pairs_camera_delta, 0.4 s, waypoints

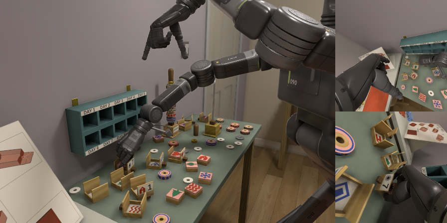R -167 203 951, -42 81 40, -31 28 -91, 28, tips 16 16 124, 15 74 125, 6 45 63, -10 43 56, -22 42 51. L -8 -160 701, 1 96 29, 99 -5 14, 72, tips 15 12 123, 15 -105 124, 6 -43 74, -10 -40 66, -21 -39 59. Base. Camera 499, -1 -96 -29

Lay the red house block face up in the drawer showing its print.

R: position x=+10 y=-39 z=-10 rotation rx=+0.0 ry=+3.5 rz=+0.7 grip=+6 thumb thumb_x=+0 thumb_y=-5 thumb_z=+0 index index_x=+0 index_y=+6 index_z=+0 middle middle_x=+0 middle_y=-1 middle_z=+9 ring ring_x=+0 ring_y=-3 ring_z=+7 little little_x=+1 little_y=-2 little_z=+6 | L: position x=+0 y=+0 z=+0 grip=-1 thumb thumb_x=+0 thumb_y=+0 thumb_z=+0 index index_x=+0 index_y=+0 index_z=+0 middle middle_x=+0 middle_y=+0 middle_z=+0 ring ring_x=+0 ring_y=+0 ring_z=+0 little little_x=+0 little_y=+0 little_z=+0 | base forward=+0 left=+0 turn_left=+0.0
